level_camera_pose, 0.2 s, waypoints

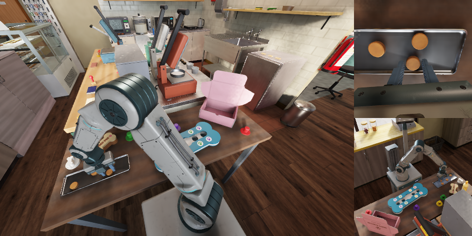R -350 612 247, 0 100 0, 88 0 48, 37. Base. Camera 638, 0 69 72, 100 0 0
R413653312500600500588500548037 B500500500

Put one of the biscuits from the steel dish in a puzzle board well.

hold
